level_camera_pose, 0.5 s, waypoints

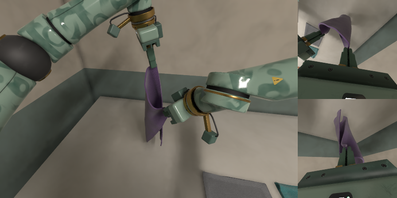R 63 281 310, -38 74 55, -79 5 -61, 3. L 13 152 414, 22 96 17, -22 -12 97, 2. Base. Head 10 36. Camera 1425, 0 59 81, 100 0 0
R516570328462574555421505439003 L503538354522596517478488597002 B500500500 E500500

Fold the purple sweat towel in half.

R518565320478583551415510448001 L505540352525595517447499585001
